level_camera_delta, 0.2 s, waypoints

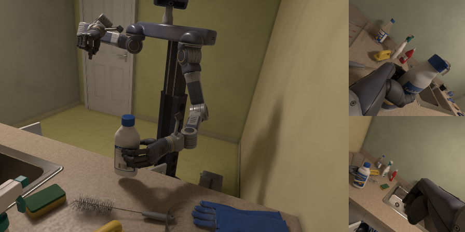R -356 146 907, 1 91 -41, -16 -41 -90, 0, tips 21 44 80, 17 47 124, 6 44 75, -10 40 66, -22 39 60. L -114 386 586, -99 14 9, 9 0 100, 42, tips 15 -16 124, 20 -73 125, 3 -73 126, -13 -74 121, -28 -85 110. Camera 1437, 5 39 92, 99 -12 0

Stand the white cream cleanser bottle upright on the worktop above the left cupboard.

R500500501500500499500t501500500i500499500m499500500r500500500l500500501 L500517501500500499486t505460487i500524493m501513496r500504499
